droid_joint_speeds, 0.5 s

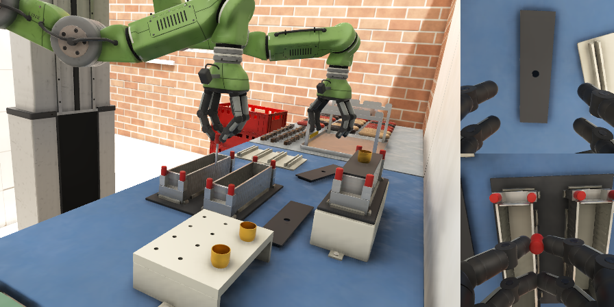R joints -28 -24 80 57 59 -148 -93, 429 -17 164, 1 0 -100, -100 -1 -1, 7, tips 18 -12 146, 18 12 145, -18 5 143, -18 -6 144. L joints 20 11 67 21 43 -123 6, 562 376 141, 0 0 -100, -96 28 0, 71, tips 19 44 146, 18 -44 147, -18 -43 147, -18 44 146. Torso joints 819. Base. Camera 793 -649 325, -46 85 -27, 87 49 8

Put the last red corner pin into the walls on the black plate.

[-0.65, 0.11, 0.11, -0.29, -0.11, 0.14, 0.63, 1.00, 0.000, 0.000, 0.000, 0.000, 0.000, 0.000, 0.000, 0.000, 0.000, 0.000, 0.000, 0.000, 0.00, 0.00, 0.00, 0.00, 0.00, 0.00, 0.00, 0.43, 0.000, 0.000, 0.000, 0.000, 0.000, 0.000, 0.000, 0.000, 0.000, 0.000, 0.000, 0.000, 0.000, 0.000, 0.000, 0.000]
